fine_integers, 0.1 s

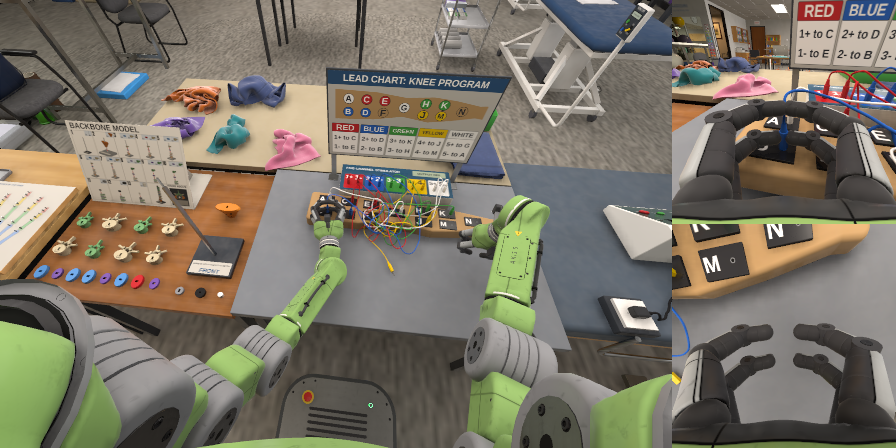R 550 -363 844, 26 -5 -97, -18 -98 0, 19, tips 19 -18 130, 18 17 131, -18 18 131, -18 -18 131. L 676 101 847, 99 16 0, 16 -99 0, 0, tips 19 6 130, 18 -4 130, -18 -10 129, -18 10 129. Base. Camera 104 7 1545, 57 6 -82, 11 -99 0
55049,-36271,84358,30749,-2765,4081,1915,1884,-1776,13035,1842,1739,13076,-1842,1767,13073,-1842,-1796,13051,67580,10095,84670,-21388,-1746,-21313,0,1852,594,13019,1842,-436,13003,-1842,-996,12915,-1842,963,12910,0,0,0

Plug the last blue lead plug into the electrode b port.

55029,-36276,84393,30750,-2766,4085,1945,1883,-1774,13035,1842,1735,13084,-1842,1713,13090,-1842,-1777,12981,67672,10130,84842,-21347,-1767,-21353,0,1876,-1125,11634,1842,2260,10692,-1842,1608,10980,-1842,-1608,10962,18,-2,1
